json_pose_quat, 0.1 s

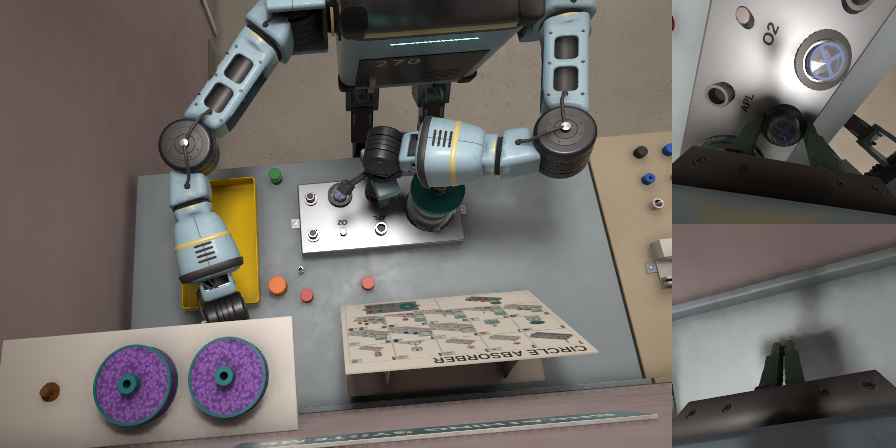R 685 -413 33, 42 1 -91, 1 -100 0, 5. L 320 -106 64, 0 0 -100, -97 -25 0, 55. Base. Camera 736 -205 1133, -31 0 -95, 7 100 -2
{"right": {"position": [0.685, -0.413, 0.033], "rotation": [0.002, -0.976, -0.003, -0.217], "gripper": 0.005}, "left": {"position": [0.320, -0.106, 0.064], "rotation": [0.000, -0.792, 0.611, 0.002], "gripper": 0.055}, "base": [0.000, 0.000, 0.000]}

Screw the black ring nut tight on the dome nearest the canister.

{"right": {"position": [0.685, -0.413, 0.032], "rotation": [0.003, -0.977, -0.003, -0.215], "gripper": 0.000}, "left": {"position": [0.320, -0.107, 0.064], "rotation": [0.000, -0.767, 0.641, 0.002], "gripper": 0.065}}
